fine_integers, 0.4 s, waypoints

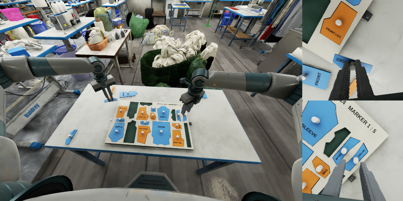R 537 -189 72, 0 0 -100, 54 -84 0, 32. L 608 325 76, 0 1 -100, -66 75 0, 13. Base. Head 4 49. Camera 134 6 623, 66 4 -75, 7 -100 0
53708,-18863,7219,-30103,-8892,14,3243,60755,32478,7647,-11057,29345,66,1258,0,0,0,665,8497

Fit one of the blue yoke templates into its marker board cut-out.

61740,-24143,7201,-29027,-11899,-18,3243,58356,16033,7644,-17096,26370,20,0,7,-5,-1,652,8498
